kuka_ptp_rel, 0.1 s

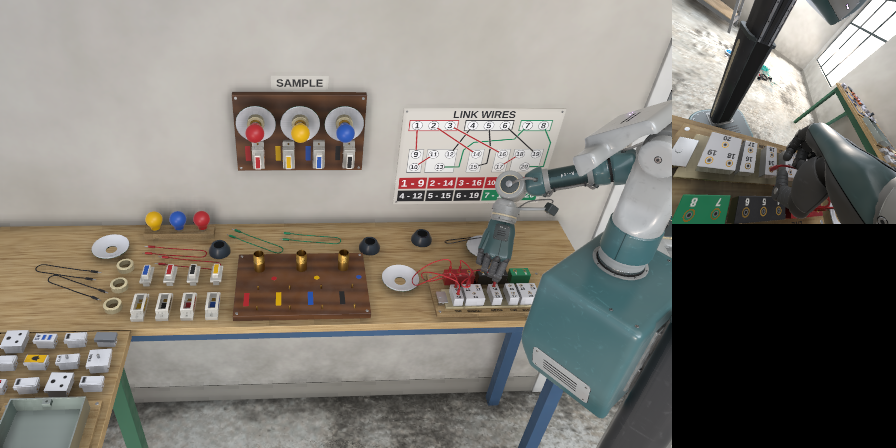R joints 90 70 -115 107 -54 68 78, 367 -225 925, -2 5 -100, -53 84 5, 5, tips 17 33 106, 18 62 108, 6 44 75, -10 40 66, -22 39 59. Torso joints 753. Base. Camera -174 769 1916, 59 -51 -63, -63 -77 3

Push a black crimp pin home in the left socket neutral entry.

PTP_REL {A1 0.41, A2 -0.80, A3 0.71, A4 -1.11, A5 0.00, A6 3.70, A7 -3.62}
GRIP(4.8)
SET_middle({middle_x 0.0, middle_y -0.1, middle_z -1.3})
